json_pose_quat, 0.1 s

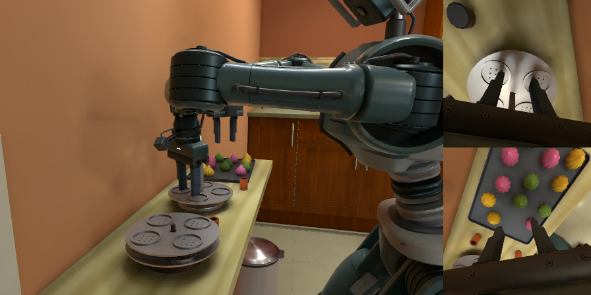R 450 -264 981, -1 0 -100, -70 -71 1, 46. L 469 32 908, -1 -5 -100, 82 -57 2, 43. Base. Camera 188 800 1188, 24 -95 -21, -97 -25 1
{"right": {"position": [0.450, -0.264, 0.981], "rotation": [0.002, 0.925, -0.381, -0.004], "gripper": 0.046}, "left": {"position": [0.469, 0.032, 0.908], "rotation": [0.019, 0.886, 0.463, -0.016], "gripper": 0.043}, "base": [0.000, 0.000, 0.000]}

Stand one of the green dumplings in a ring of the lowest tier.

{"right": {"position": [0.450, -0.267, 0.988], "gripper": 0.049}, "left": {"position": [0.469, 0.033, 0.917]}}
